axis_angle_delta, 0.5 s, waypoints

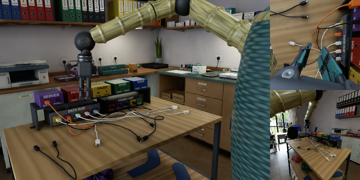R 809 -52 176, 5 5 -100, 72 -69 0, 32. Base. Camera 132 565 398, 54 -81 -23, -84 -55 -2

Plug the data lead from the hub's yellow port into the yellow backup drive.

position: -5.4 2.6 -1.5; rotation: -0.04 0.02 1.00 44.3
base: 0.0 0.0 0.0
